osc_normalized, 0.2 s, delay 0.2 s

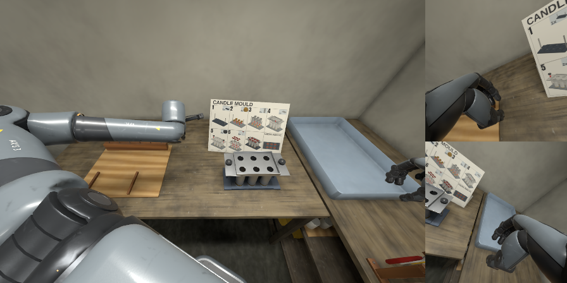R 511 -325 295, -1 -1 -100, 99 13 -1, 34, tips 17 22 123, 26 72 125, 6 72 124, -13 40 66. L 501 392 199, 3 -1 -100, -66 -75 -1, 19, tips 17 -30 123, 25 -65 124, 6 -65 124, -13 -40 67. Base. Head 27 45. Camera 123 37 647, 63 32 -70, 46 -89 0

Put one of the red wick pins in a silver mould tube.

[0.000, 0.000, 0.000, 0.000, 0.000, 0.000, 0.29, 0.000, 0.000, 0.000, 0.000, 0.000, 0.000, 0.000, 0.000, 0.000, 0.000, 0.000, 0.000, -0.090, 0.287, -0.018, -0.006, -0.018, 0.243, 0.54, 0.000, 0.000, 0.000, 0.000, 0.000, 0.000, 0.000, 0.000, 0.000, 0.000, 0.000, 0.000, 0.000, 0.000, 0.000, 0.000, 0.000]
